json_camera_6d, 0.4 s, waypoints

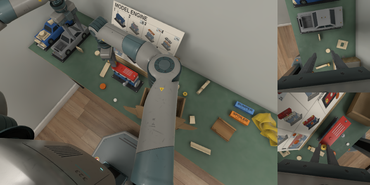R -142 -172 827, 7 35 94, -5 94 -34, 23. L -369 -354 859, 7 35 94, 56 -79 25, 64. Base. Camera 1698, -7 -35 -94
{"right": {"position": [-0.142, -0.172, 0.827], "rotation": [0.997, 0.021, -0.078, -0.047, 0.938, -0.343], "gripper": 0.023}, "left": {"position": [-0.369, -0.354, 0.859], "rotation": [-0.822, -0.510, 0.252, 0.564, -0.787, 0.248], "gripper": 0.064}, "base": [0.000, 0.000, 0.000]}

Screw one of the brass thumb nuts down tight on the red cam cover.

{"right": {"position": [-0.142, -0.173, 0.827], "rotation": [0.956, -0.291, 0.041, 0.287, 0.891, -0.352], "gripper": 0.038}, "left": {"position": [-0.369, -0.355, 0.859], "rotation": [-0.823, -0.511, 0.247, 0.564, -0.788, 0.248], "gripper": 0.064}, "base": [0.000, 0.001, 0.000]}
